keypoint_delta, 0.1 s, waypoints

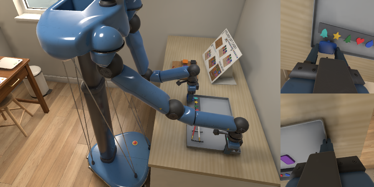R 459 979 610, 0 100 0, -16 0 -99, 3. L 327 952 1017, 4 100 0, -12 0 -99, 54. Base. Camera 1840, -1 67 74, 100 1 0

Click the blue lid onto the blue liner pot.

R499500498506500525498500475 L502485512514499505498501487
